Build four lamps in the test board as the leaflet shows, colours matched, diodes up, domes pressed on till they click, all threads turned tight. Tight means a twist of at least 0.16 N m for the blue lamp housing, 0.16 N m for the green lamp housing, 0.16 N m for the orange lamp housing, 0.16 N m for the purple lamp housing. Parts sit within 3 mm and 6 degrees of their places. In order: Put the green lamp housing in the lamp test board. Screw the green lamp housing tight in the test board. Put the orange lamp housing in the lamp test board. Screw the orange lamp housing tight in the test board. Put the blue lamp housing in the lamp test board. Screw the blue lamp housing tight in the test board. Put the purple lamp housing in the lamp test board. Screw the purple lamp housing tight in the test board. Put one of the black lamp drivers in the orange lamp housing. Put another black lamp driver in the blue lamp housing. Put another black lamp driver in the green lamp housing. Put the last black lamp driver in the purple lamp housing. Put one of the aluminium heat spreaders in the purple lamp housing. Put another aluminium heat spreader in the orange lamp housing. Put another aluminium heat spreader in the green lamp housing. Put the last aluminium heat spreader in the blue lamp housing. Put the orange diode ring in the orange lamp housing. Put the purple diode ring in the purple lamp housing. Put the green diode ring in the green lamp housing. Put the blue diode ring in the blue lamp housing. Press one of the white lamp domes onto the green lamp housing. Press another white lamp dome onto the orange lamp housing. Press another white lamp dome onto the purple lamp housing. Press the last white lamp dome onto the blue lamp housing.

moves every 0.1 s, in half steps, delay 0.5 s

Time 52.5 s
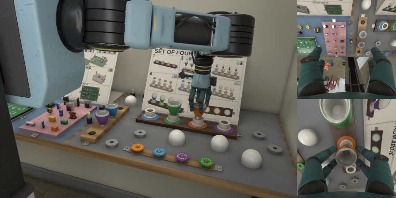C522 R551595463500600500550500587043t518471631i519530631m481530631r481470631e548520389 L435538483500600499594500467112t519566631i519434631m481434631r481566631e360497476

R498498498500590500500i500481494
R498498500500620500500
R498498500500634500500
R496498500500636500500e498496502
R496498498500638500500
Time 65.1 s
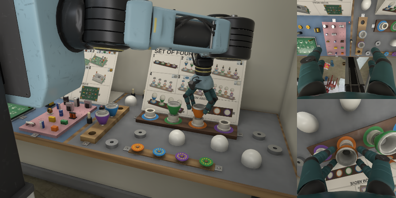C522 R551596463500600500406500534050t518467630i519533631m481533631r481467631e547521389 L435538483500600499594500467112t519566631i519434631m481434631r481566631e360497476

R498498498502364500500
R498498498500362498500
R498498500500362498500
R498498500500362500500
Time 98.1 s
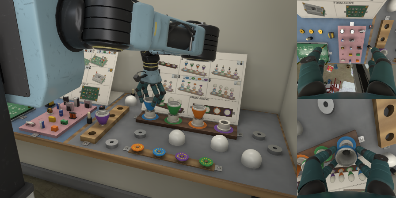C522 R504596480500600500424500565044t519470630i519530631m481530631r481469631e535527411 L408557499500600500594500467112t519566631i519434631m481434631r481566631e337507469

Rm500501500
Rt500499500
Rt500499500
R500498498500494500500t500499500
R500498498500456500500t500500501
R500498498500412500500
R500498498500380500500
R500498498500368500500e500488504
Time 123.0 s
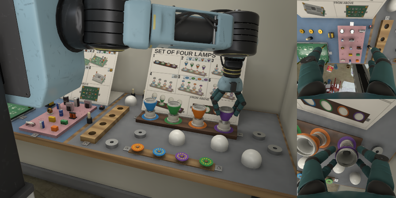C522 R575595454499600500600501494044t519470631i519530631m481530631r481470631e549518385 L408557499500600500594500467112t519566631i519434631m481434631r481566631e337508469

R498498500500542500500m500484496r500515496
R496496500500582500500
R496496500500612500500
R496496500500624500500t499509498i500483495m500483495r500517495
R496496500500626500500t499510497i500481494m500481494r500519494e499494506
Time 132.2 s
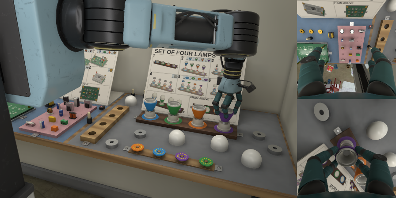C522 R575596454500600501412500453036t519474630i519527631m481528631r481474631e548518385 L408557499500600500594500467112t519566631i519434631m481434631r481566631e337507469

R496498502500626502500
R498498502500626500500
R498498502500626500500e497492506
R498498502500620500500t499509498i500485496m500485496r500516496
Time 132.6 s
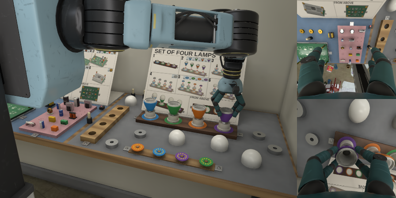C522 R575596454500600500404500527036t519474630i519527631m481527631r481473631e548518385 L408557499500600500594500467112t519566631i519434631m481434631r481566631e337508469

R498498502502584500500t500503499i500495499m500495499r500505499
R498498502502544500500t500499500i500501500m500501500r500499500
R498498500t500497500i500504500m500504500r500497500
Rt500496500i500505500m500505500r500496500
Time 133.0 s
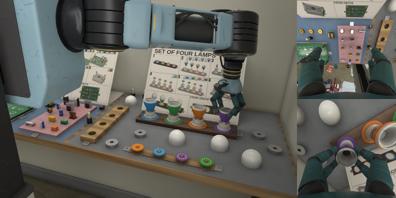C522 R575596454500600500457500590036t519474630i519526631m481527631r481473631e548518386 L408557499500600500594500467112t519566631i519434631m481434631r481566631e337507469

R498498500500500500500
hold
hold
hold
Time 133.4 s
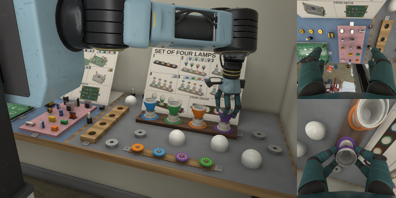C522 R575596454500600500493500600039t519472630i519527631m481528631r481471631e548517386 L408557499500600500594500467112t519566631i519434631m481434631r481566631e337507469

hold
hold
R498498498500458500500i500501500
R498498498500416500500i500502500
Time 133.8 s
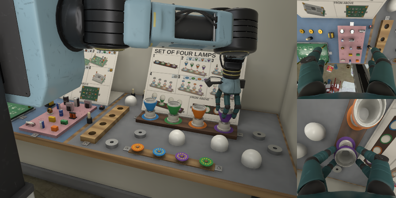C522 R575596455500600500493500600047t519468630i519531631m481532631r481468631e548517386 L408557499500600500594500467112t519566631i519434631m481434631r481566631e337507469

R498498498500384500500t500499501m500501500
R498498498500376500500r500499500
R498498498500374500500
R498498498502374500500
R498498498502374500500
R498498498502374500500
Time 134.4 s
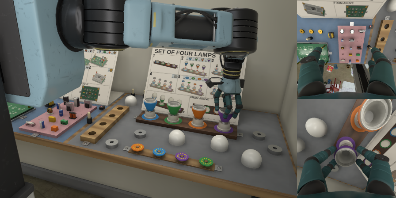C522 R575596455500600500464500593047t519468630i519532631m481532631r481468631e548518386 L408557499500600500594500467112t519566631i519434631m481434631r481566631e337507469

R496498498500374498500
R498498500500374498500
R498498500500374498500e499496508
R498498500500374500500
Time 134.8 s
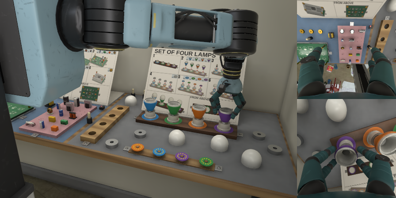C522 R575596454499600500406499535049t519467631i519533631m481533631r481467631e548518386 L408557499500600500594500467112t519566631i519434631m481434631r481566631e337507469

R498498498502374500500
R498498498502374500500
R498498498502374500500
R498498498500372500500
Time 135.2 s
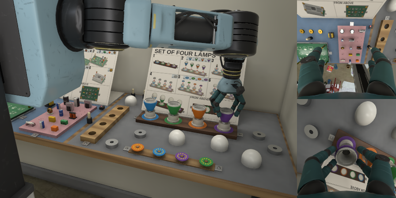C522 R575596454500600500405500469049t519467631i519533631m481533631r481467631e548518386 L408557499500600500594500467112t519566631i519434631m481434631r481566631e337507469

R496498498500372498500
R498500498500374498500
R498498498502374500500
R498498500502374500500
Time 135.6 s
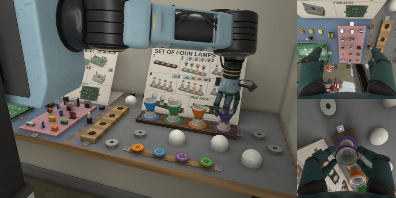C522 R575596454499600500452500412049t519467631i519533631m481533631r481467631e548518386 L408557499500600500594500467112t519566631i519434631m481434631r481566631e337508469

R498498500502374500500e499494508
R498498498500374500500
R498498498500374500500
R498498498500380500500
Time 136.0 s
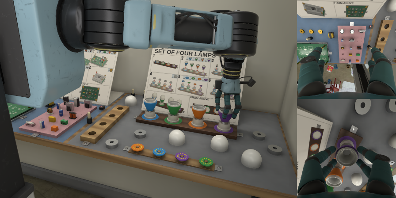C522 R575596454500600500527500404049t519467631i519533631m481533631r481467631e548519386 L408557499500600500594500467112t519566631i519434631m481434631r481566631e337508469

R498498498502416500500
hold
hold
R498498500500498500500t500505500i500495500m500495500r500505500
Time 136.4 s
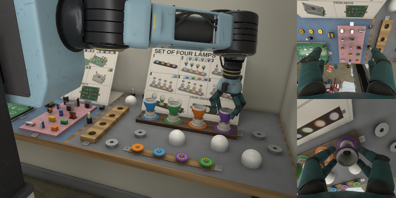C522 R575596454499600500586500449049t519467631i519533631m481533631r481467631e548518386 L408557499500600500594500467112t519566631i519434631m481434631r481566631e337507469

hold
Rt500505500r500505500
Rt500504500i500495500m500501500r500505500
Rt500503499m500496499r500505499
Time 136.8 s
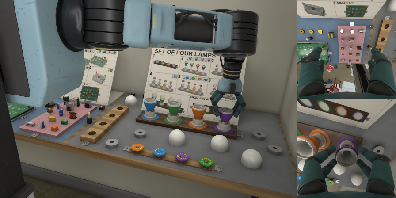C522 R575596454499600500600501492049t519467631i519533631m481533631r481467631e548518386 L408557499500600500594500467112t519566631i519434631m481434631r481566631e337507469

Rt500508498i500488498m500487498r500513497
R498498498t500513496i500481494m500477494r500520494
Rt500513496i500479493m500476493r500522493
R498498498500506500500t499508498i500487496m500484496r500515496
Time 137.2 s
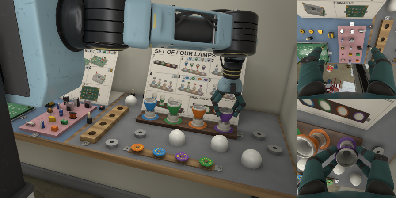C522 R575596455499600500600501493039t519473631i519528631m481531631r481471631e548518386 L408557499500600500594500467112t519566631i519434631m481434631r481566631e337507469

R496498498500542500500i500488497
R496498498500584500500
R496498498500614500500
R496498498500624500500t500509498i500485496m500482496r500517496
R496498498500626500500t500510497i500483495m500480494r500519494
R496498498500628500500t500512497i500481494m500478494r500521494
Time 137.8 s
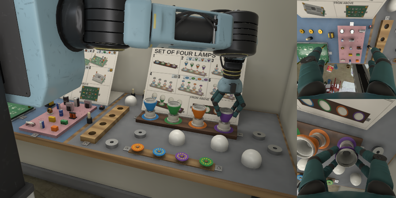C522 R575596455499600500600501490035t519475630i519526630m481529631r481472631e548518386 L408557499500600500594500467112t519566631i519434631m481434631r481566631e337507469

R496498498498628500500
R494498497498628500500
R494498499498628500500i500481494e497496506
R494498499500628500500
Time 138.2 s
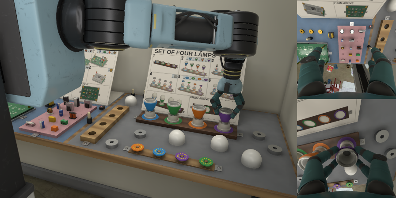C522 R575596455499600500573501432035t519475630i519526631m481529631r481472631e548519385 L408557499500600500594500467112t519566631i519434631m481434631r481566631e337507469

R494498499500628500500
R494498499500628500500
R494498501498628500500
R494498501498628500500 L496500500
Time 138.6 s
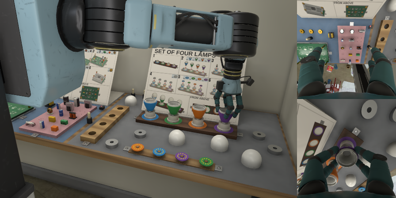C522 R575597454499600500505500400035t519475630i519526630m481529631r481473631e548519386 L408557499500600500594500467112t519566631i519434631m481434631r481566631e337507469

R494498501500628500500
R494498501500628500500e499496508
R496498502500628500500
R496498504500628502500
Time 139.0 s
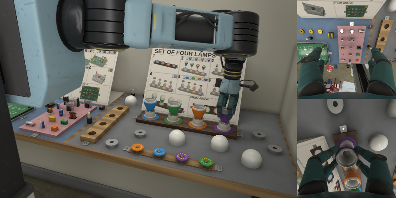C522 R575597454500600501434500425035t519475630i519526630m481529631r481473631e548518385 L408557499500600500594500467112t519566631i519434631m481434631r481566631e337507469

R496498504500628502500
R496498504500628500500
R498498504500628500500
R498498504500620500500
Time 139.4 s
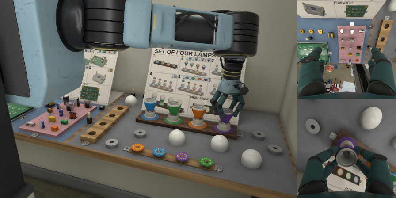C522 R575597454500600500400500491035t519475630i519526630m481529631r481473631e548518386 L408557499500600500594500467112t519566631i519434631m481434631r481566631e337507469

R498498502500586500500
hold
hold
hold
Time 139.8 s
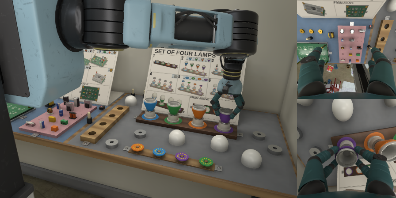C522 R575597454500600500422500563035t520475630i519526630m481528631r481473631e548518386 L408557499500600500594500467112t519566631i519434631m481434631r481566631e337507469

hold
Rt499509498i500486496m500483496r500516496
Rt500503499i500495499m500494499r500506499
Rt500499500i500501500m500501500r500499500
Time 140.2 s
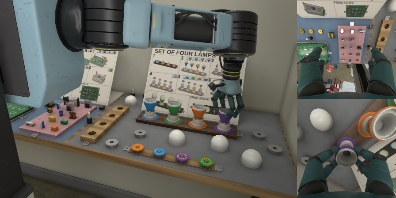C522 R574597454500600500459500591034t519475630i519525630m481528631r481472631e548518386 L408557499500600500594500467112t519566631i519434631m481434631r481566631e337507469

Rt500497500i500503500m500503500r500497500
Rt500496500i500505500m500505500r500496500
Rt499491500i500510500m500509500r500492500
Rt499490500i500510500m500505500r500492500
Ri500506500r500495500
Rt500498500r500499500
Rt500501500r500501500
hold
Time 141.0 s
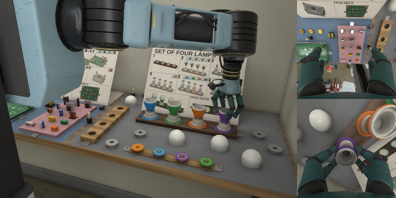C522 R574597454500600500459500591042t520470631i519529631m481532631r481468631e548518386 L408557499500600500594500467112t519566631i519434631m481434631r481566631e337507469

hold
hold
R498470500502500498500 L481498504
R492446499502496496500t500506500i500494500m500494500r500506500 L460498512
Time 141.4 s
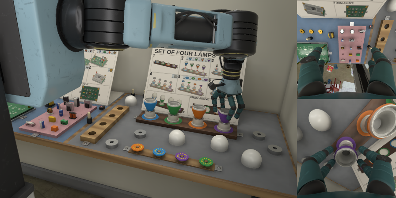C522 R575597454500600500459500591057t519463631i519536631m481536631r481463631e548518386 L408557499500600500594500467112t519566631i519434631m481434631r481566631e337507469

R464430502504474496500t500512500i500488500m500488500r500512500 L436498519
R429434504503446494500t500512500m500488500r500512500e507472471 L421500523
R399456507505422494500t500511500i500489500m500489500r500512500e506478479 L425500524
R380482509502406496500t500503499i500494499m500494499r500506499 L439500521
R372500510504400498500t500503500i500497500m500496500r500504500 L462500512
R370508510504396498500t500504500i500495499m500494499r500506499
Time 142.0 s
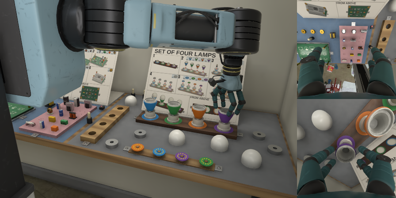C522 R573590455501600501455500590048t519468631i519532631m481532631r481467631e549516383 L403557501500600500594500467112t519566631i519434631m481434631r481566631e334508467

R370510510506396499500t500509498i500487497m500487496r500514496
R370510508506396501500t500501500i500497500m500497499r500504499
R370508510506396501500t500498501i500502501m500503501r500497501
R370508510506398503500
